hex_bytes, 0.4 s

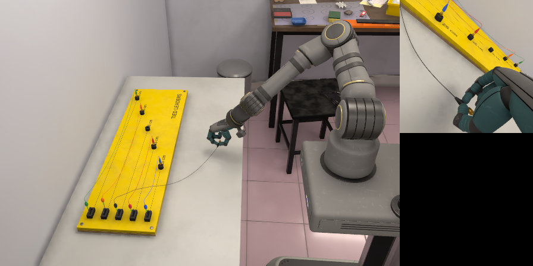R 28 897 1048, -2 100 0, -93 -1 37, 0, tips 15 31 90, 16 45 92, 5 37 55. Base. Camera 935, -3 63 78, 100 4 0

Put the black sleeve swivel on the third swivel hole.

78C94A42F73FB4BB4BFEA800800800800800800800800800800800800
